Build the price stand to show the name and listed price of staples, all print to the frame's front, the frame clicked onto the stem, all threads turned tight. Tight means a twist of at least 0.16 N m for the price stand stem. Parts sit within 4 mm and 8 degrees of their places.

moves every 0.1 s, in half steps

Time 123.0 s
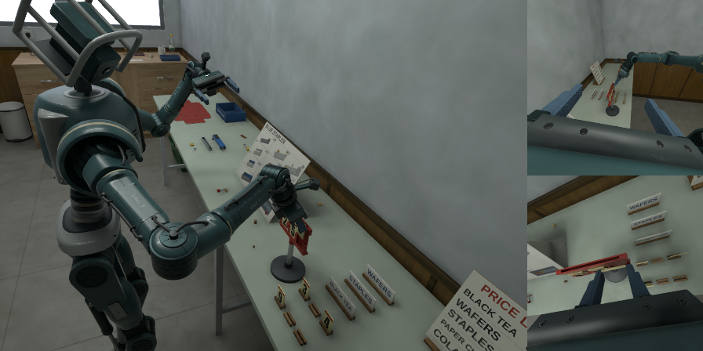C530 R537651442541587529540512409040e466611368 L472587533556518419418525449110e399639585

R504502499
R508506501
R511508502
R509508503
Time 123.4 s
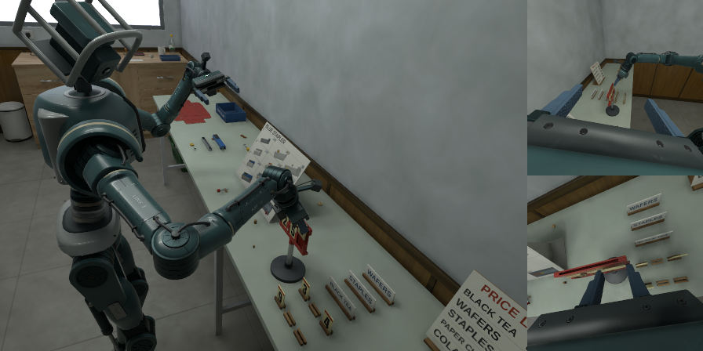C530 R538653443541587529540512409040e467612368 L472587533556518419418525449110e399639585

R507506503
R505506503
R502506502
R500508500
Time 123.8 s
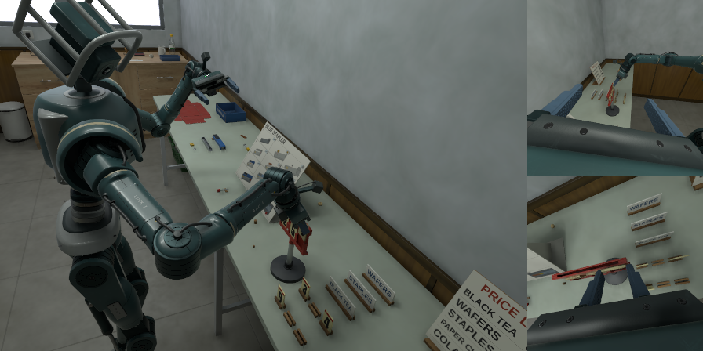C530 R539654443540587529540512409040e468613369 L472587533556518419418525449110e399639585

R500508500
R502506498
R501504496
R501506496
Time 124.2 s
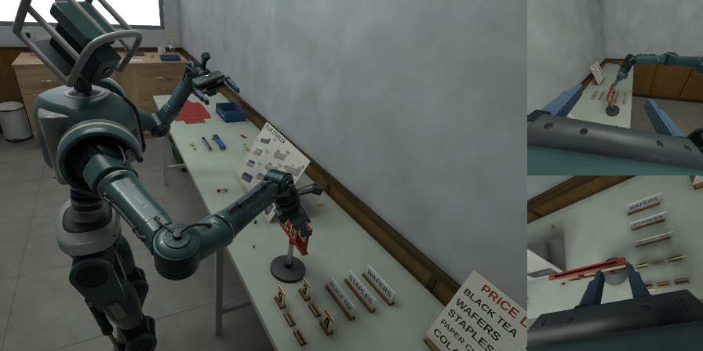C530 R539655443540587530540512409040e467613369 L472587533556518419418525449110e399639585

R500508500
R500510502493500497500
R498510502489500496500
R499510504487502494500
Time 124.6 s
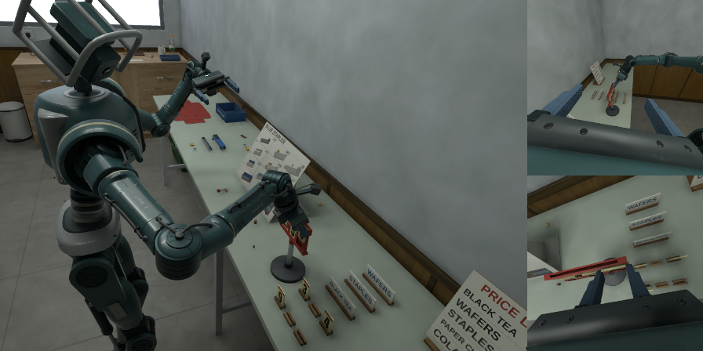C530 R539657443542587526540507409040e468614370 L472587533556518419418525449110e399639585

R499510504489502494500
R499510504489500496500
R498510502491500497500
R500510502
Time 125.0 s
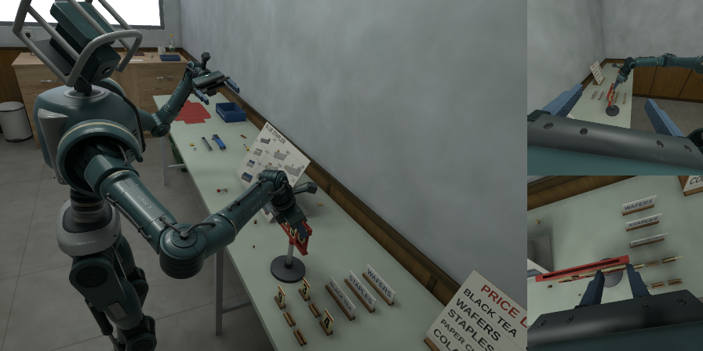C530 R538659444545587519540500408040e469615372 L472587533556518419418525449110e399639585

R500510500
R500512500500500500507
R500510500
hold
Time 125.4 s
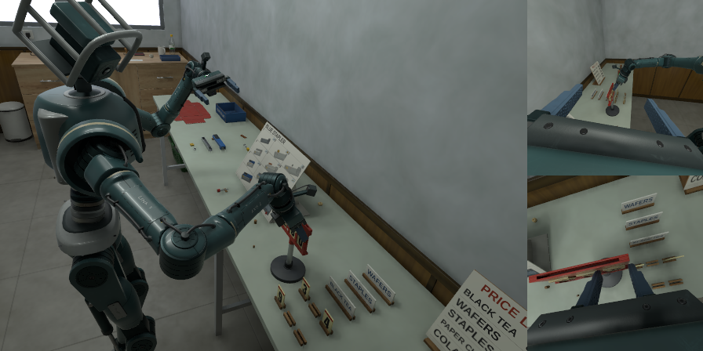C530 R539661444545587519540500408047e469615372 L472587533556518419418525449110e399639585

hold
hold
hold
hold
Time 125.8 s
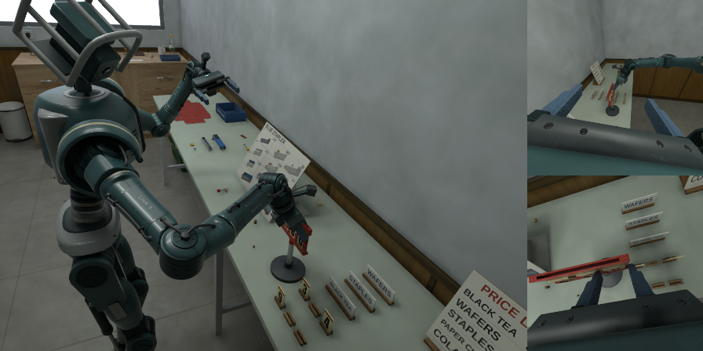C530 R539661444545587519540500408047e469615372 L472587533556518419418525449110e399639585

R493496497
R485490495
R471484487500498500500
R460482483498496500497
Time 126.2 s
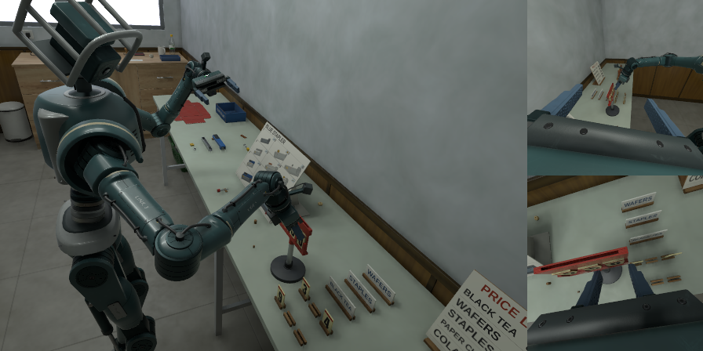C530 R534659442545587520541500409046e468614370 L472587533556518419418525449110e399639585

R454486480496490501500
R452496482494484503497
R459508485495474505500
R465520486493468505497
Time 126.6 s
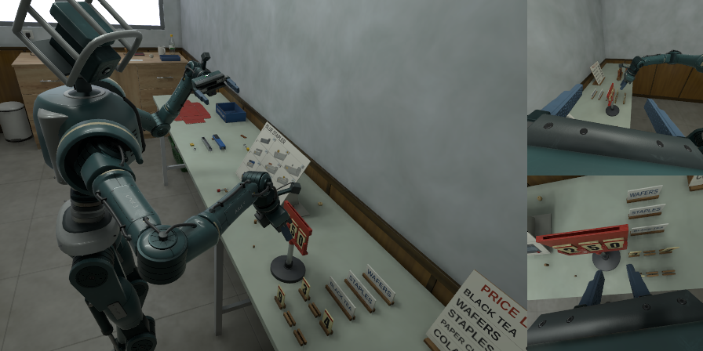C530 R525658439540589523553498415038e462610363 L472587533556518419418525449110e399639585

R469526487491464506500
R469528487491464506497
R469528487493464505500
R468528490493462505497
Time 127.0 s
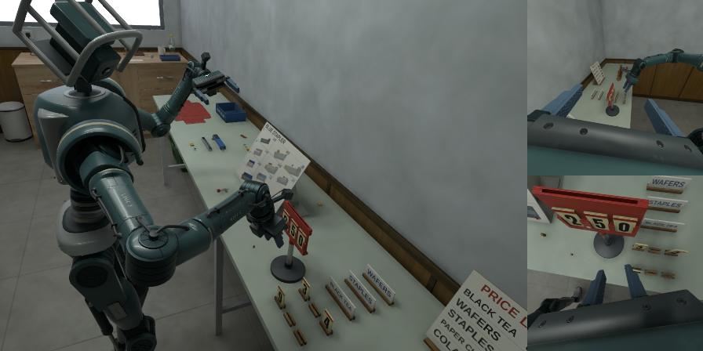C530 R519664436530592527573496432032e458608360 L472587533556518419418525449110e399639585

R470526489493462505500
R470526489495462505500
R469528487497462505500
R469528485497462505500
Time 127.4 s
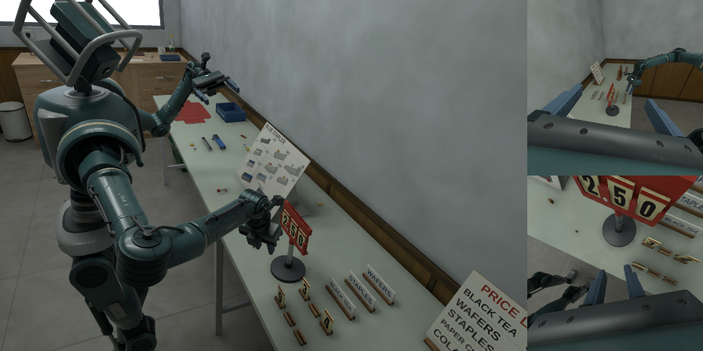C530 R512670433519593530589497455032e456606358 L472587533556518419418525449110e399639585

R469526487499462504500
R469526487498462502500
R472524489500464502500
R474522491500468502500
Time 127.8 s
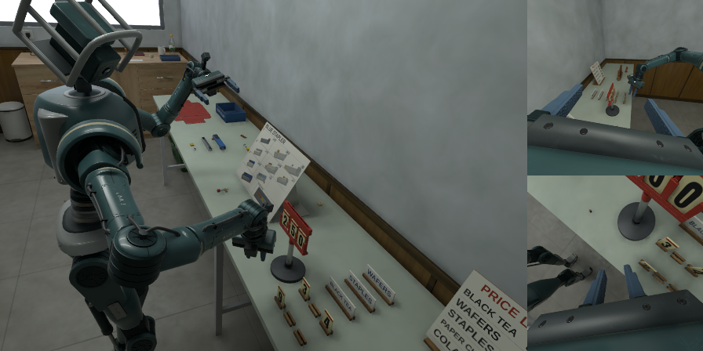C530 R506675431509594533597499477032e454605356 L472587533556518419418525449110e399639585

R480516493498478502500
R487512494498486500500
R493506497500492500500
hold
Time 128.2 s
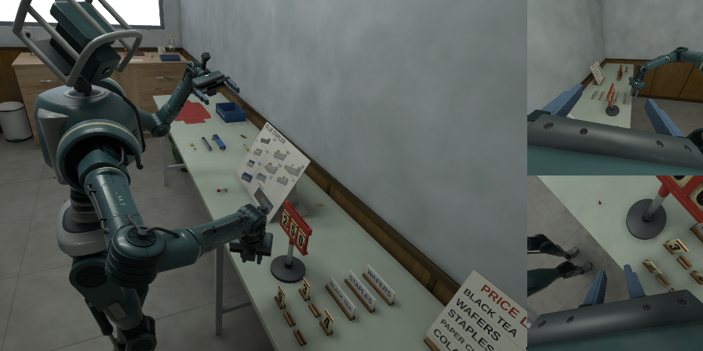C530 R503677430504594534599500490032e453604356 L472587533556518419418525449110e399639585

hold
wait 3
R502498502
hold
hold
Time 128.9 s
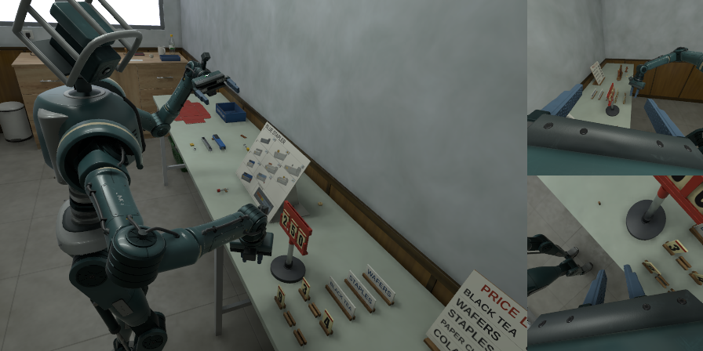C530 R504677430504594534599500490032e453605356 L472587533556518419418525449110e399639585

hold
B502498500
B508494500
B516487500
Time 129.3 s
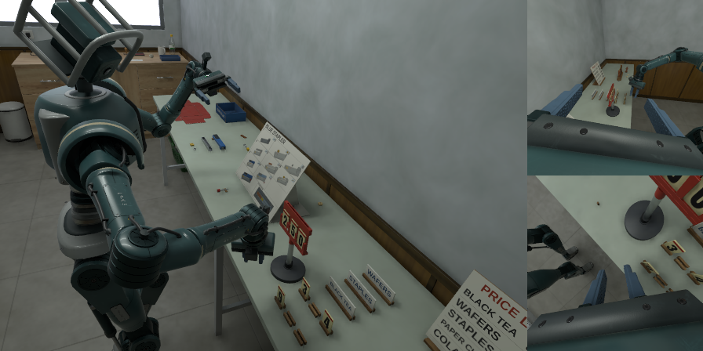C530 R505677429504594534599499490032e455605356 L474587533556518419418525449110e401639584

B525481500
B532474500
B538470500
B542466500
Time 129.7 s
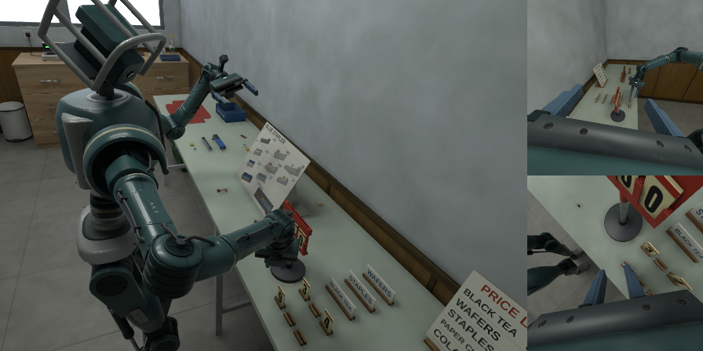C530 R523677425504594534599500490032e470605352 L491587528556518419418525449110e416639580

B544465500
B545464500
B543465500
B540468499
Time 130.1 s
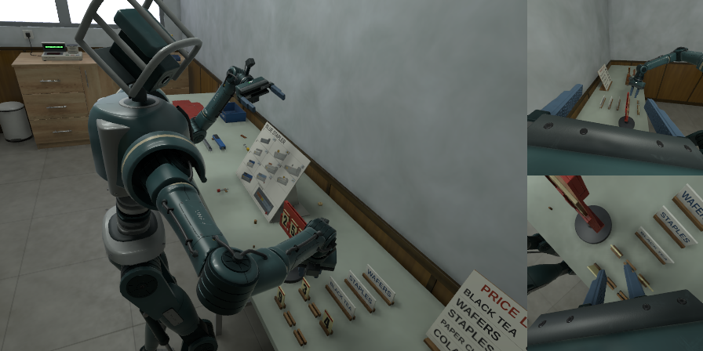C530 R546677418504594534599500490032e493605345 L515587522556518419418525449110e439639574

B535472499
B530477500
B522482500
B514489500
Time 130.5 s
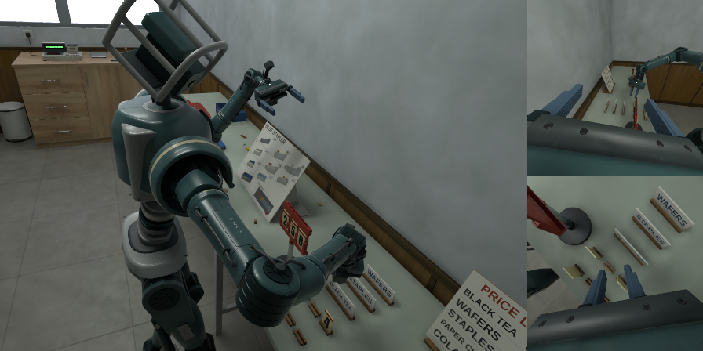C530 R560677414504594534599500489032e509605341 L529587518555518419417525449110e455639570

hold
R496498501
hold
hold
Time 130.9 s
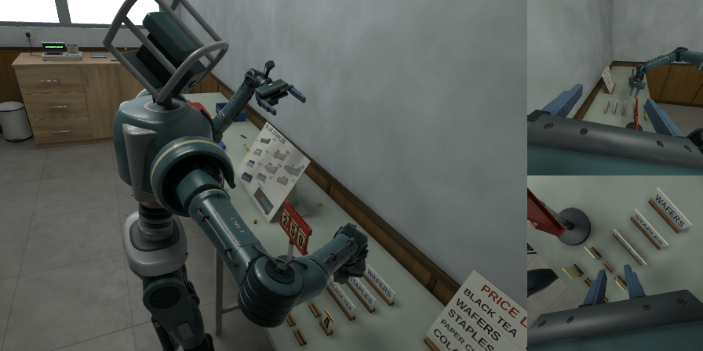C530 R560677415504594534599500490032e510605341 L529587518555518419418525449110e456639569

hold
hold
hold
R514504508500494500500
R531510513502486500500
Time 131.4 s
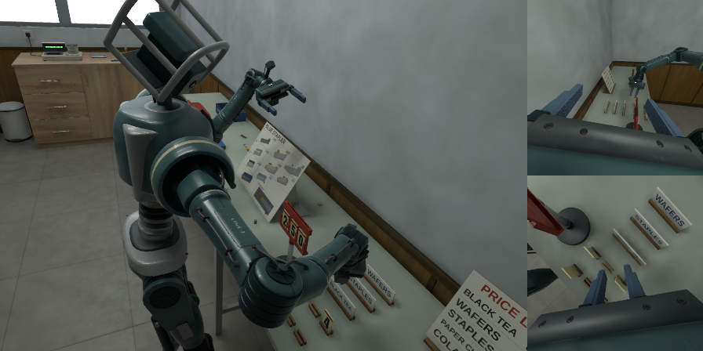C530 R561677415503594534600500491032e511605341 L529587518555518419418525449110e456639569

R551516523504476501500
R564520529504470501500
R573522533504466501500
R576524535506464501500
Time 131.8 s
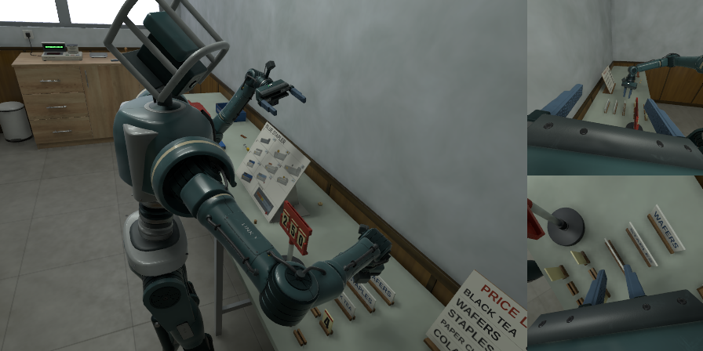C530 R574681420495593537599501511032e520616351 L529587518555518419418525449110e457639569

R576526535506464501500
R573528533506468499500
R562530527506472499500
R546532520506478499500
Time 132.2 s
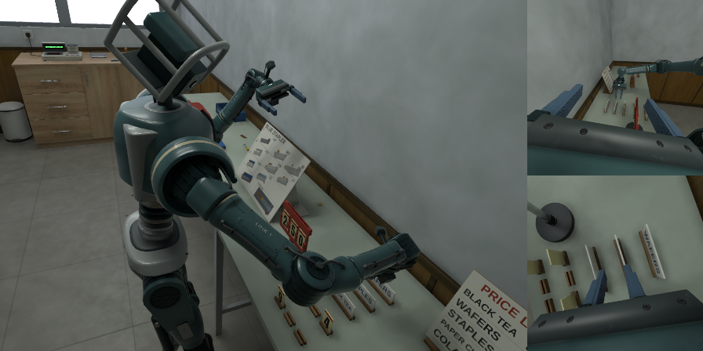C530 R588687427485591539594501535032e532625369 L529587518556518419418525449110e456639569

R528530511502488498500
R513524504500496498500
R504512499
hold
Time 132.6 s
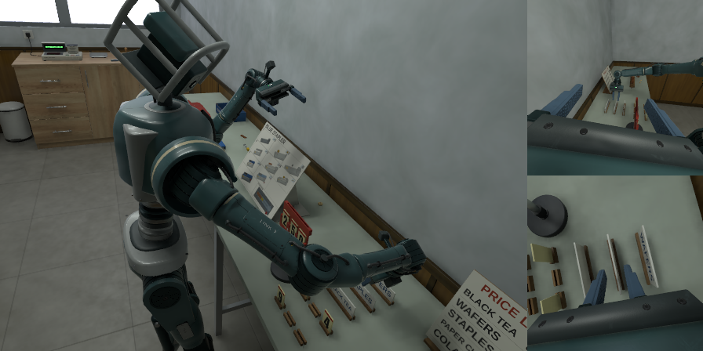C530 R592691429483591539591500540032e535627375 L529587518555518419418525449110e456639569

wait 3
R500502500
hold
hold
R500500498
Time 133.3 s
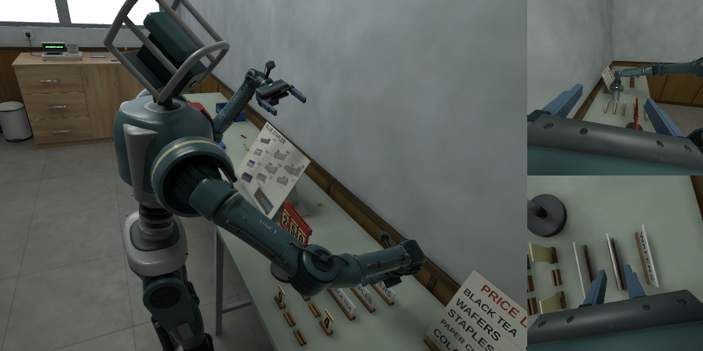C530 R592692429483591539592500540032e534627375 L529587518555518419417525449110e456639569

hold
hold
R498512500500498500500
R498526502
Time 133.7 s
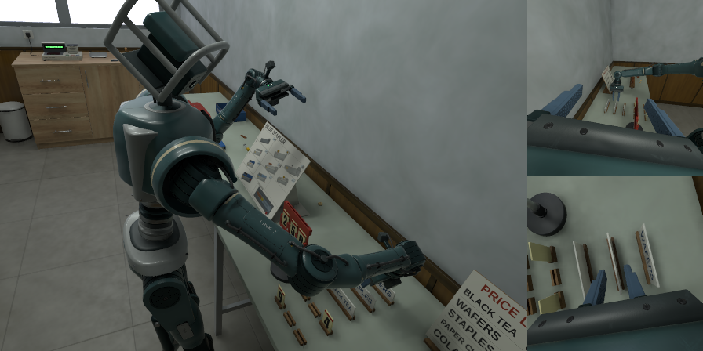C530 R592693429483591539591500541032e534627375 L529587518555518419417525449110e456639569

R498542502
R498546500
R498544500
R500534500
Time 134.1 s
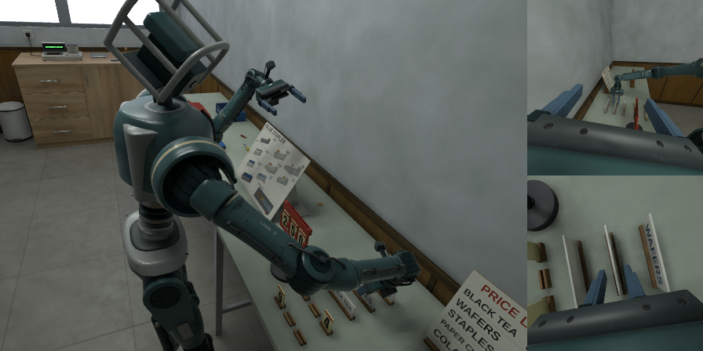C530 R591702429482591539591500541032e534631378 L529587518555518419417525449110e457639569

R500524502
R502512500
R500506500
hold
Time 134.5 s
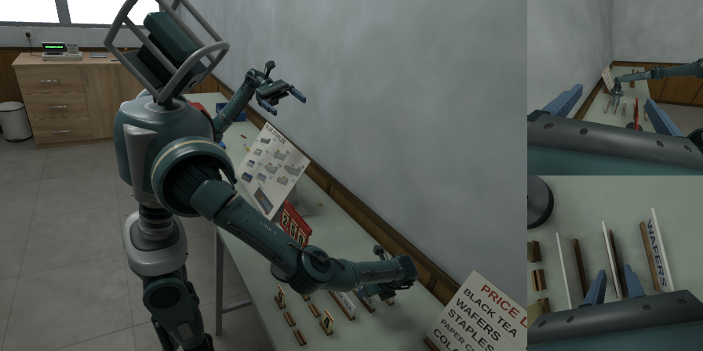C530 R591705429483591539591500541032e534632380 L529587518555518419417525449110e457639569

hold
R500498500500498500468
hold
R500500500500500500500
hold
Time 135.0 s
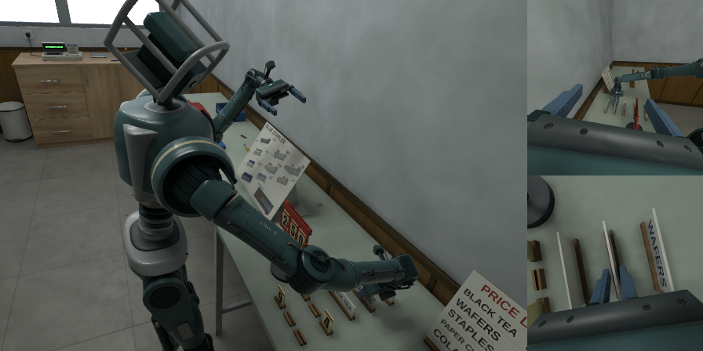C530 R591705429482591538591500542013e534632380 L529587518555518419417525449110e456639569

R500500500
hold
R500498500
R500492500e503490495
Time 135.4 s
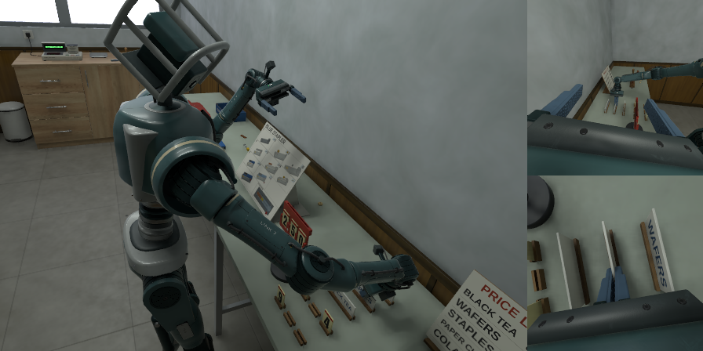C530 R591704429482591538591500542003e534632380 L529587518555518419417525449110e456639569

R500484500
R500468500
R500458498
R500456500
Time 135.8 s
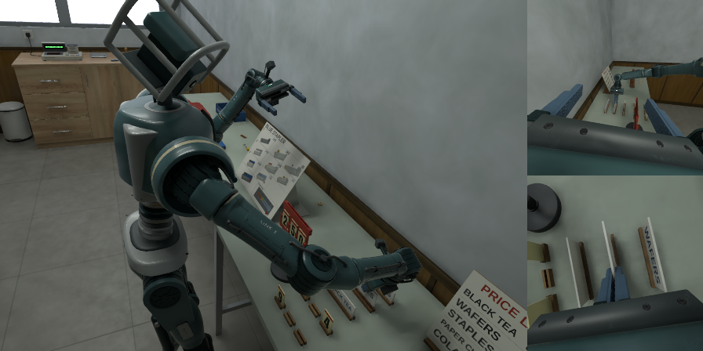C530 R591698429483591538591500541003e534629377 L529587518555518419417525449110e456639569

R500464500
R500480500
R500492500
hold
hold
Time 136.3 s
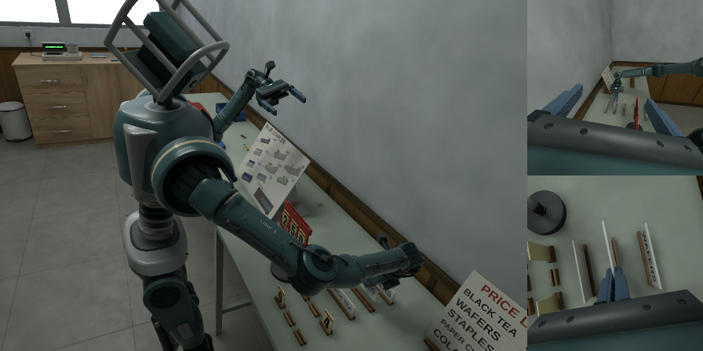C530 R591694429482591538591500541003e534627375 L529587518555518419417525449110e456639569

R496484501
R491464504502500498500
R481440508503500495500
R470426514505500495500
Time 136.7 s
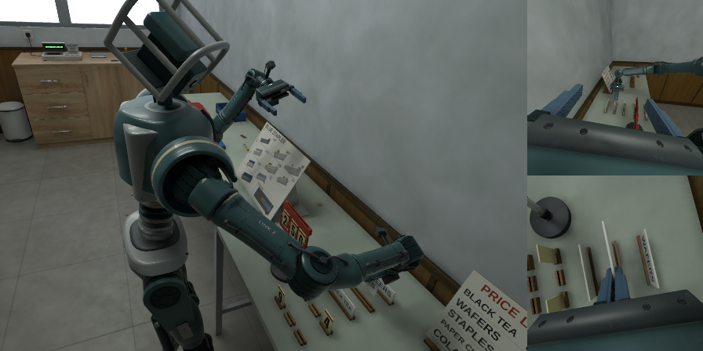C530 R589687430484591539591498541003e533625371 L529587518555518419417525449110e456639569

R457418520507500495500
R447418524507500493500e476466445
R440420527506500491500
R436422530508500490500
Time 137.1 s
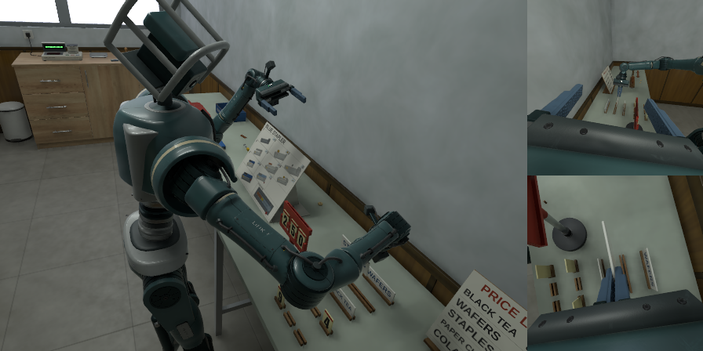C530 R579670434490590543591491540003e528619360 L529587518555518419417525449110e456639569

R430428531508500490500
R428432531508500490500
R427434534508500490500
R427436534508500490500
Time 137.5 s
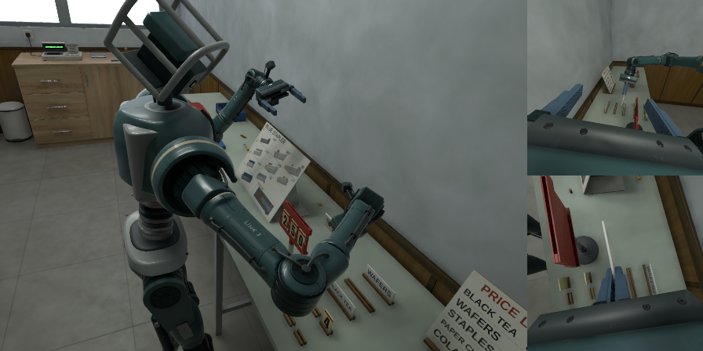C530 R567658440496588548590482539003e523613352 L529587518555518419417525449110e456639569

R427436534506500491500
R427438534506500491500
R423446534508500490500
R423458534508500490500
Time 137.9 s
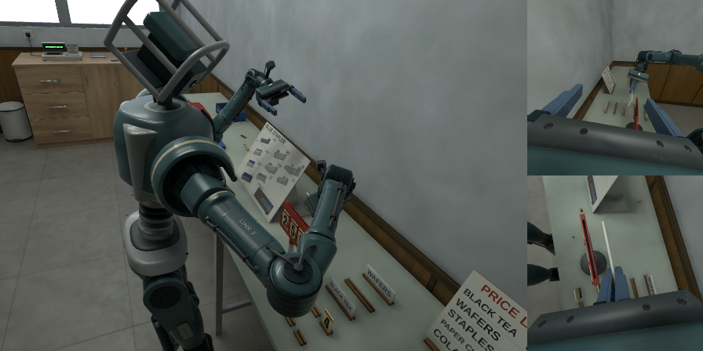C530 R550643448504584553589472537003e520609348 L529587518555518419417525449110e456639569

R430476531507498493500
R445494524505498495500
R466512516504500497500
R483522507
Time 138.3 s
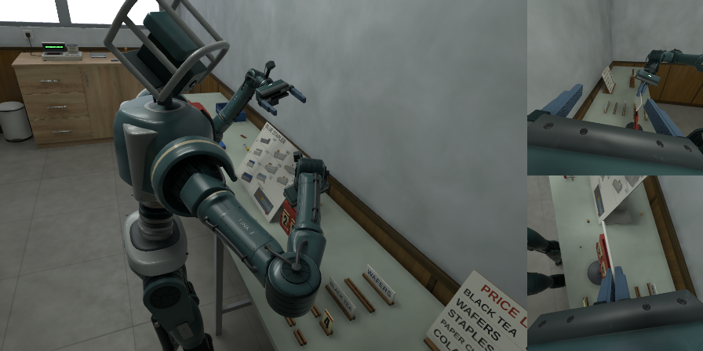C530 R538640453508582557587467536003e520609348 L529587518555518419417525449110e456639569

R492522503
R498516500
R500508500
hold
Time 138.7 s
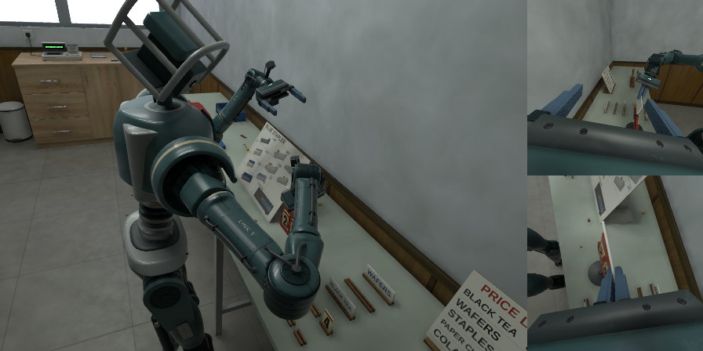C530 R537644453508582557587467536003e519609348 L529587518555518419417525449110e456639569

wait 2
R498502500
R496504503498500500500
R498506502
R500506500
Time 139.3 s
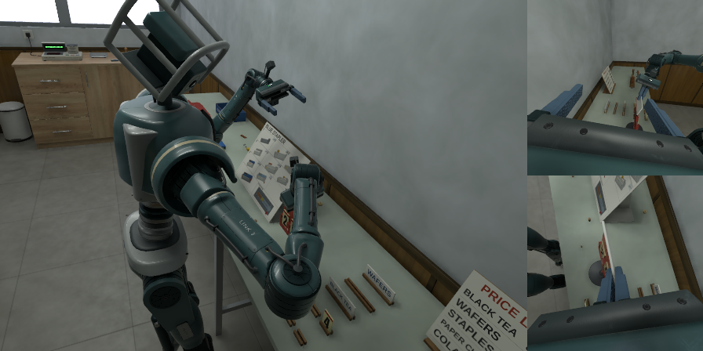C530 R536645454508582556587467536003e520610349 L529587518555518419417525449110e456639569

R500506498
R500506500
R500506500
R498506500
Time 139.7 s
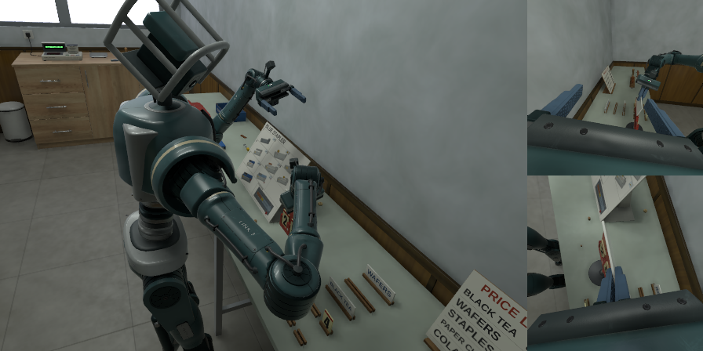C530 R537646453508582556587467536003e520610348 L529587518555518419417525449110e456639569

R496506499
R495506497500500502500
R502504498498500511500
R504502499493500518500
